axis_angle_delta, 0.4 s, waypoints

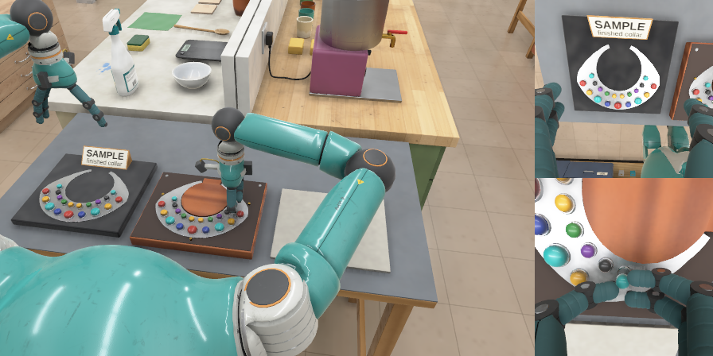R 461 -83 48, 0 0 -100, 99 12 0, 6, tips 0 -13 129, 12 11 130, -12 8 130. L 500 304 231, 0 0 -100, 0 -100 0, 126, tips 0 75 145, 12 -74 147, -12 -74 147. Base. Camera -206 -265 757, 73 11 -67, 15 -99 0

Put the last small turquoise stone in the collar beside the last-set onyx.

right position: 0.2 0.0 -1.2; gripper: 0.5; thumb: 0.0 0.1 0.0; index: 0.0 -0.1 0.0; middle: 0.0 0.0 -0.1
left position: 0.0 0.0 0.0
base: 0.0 0.0 0.0
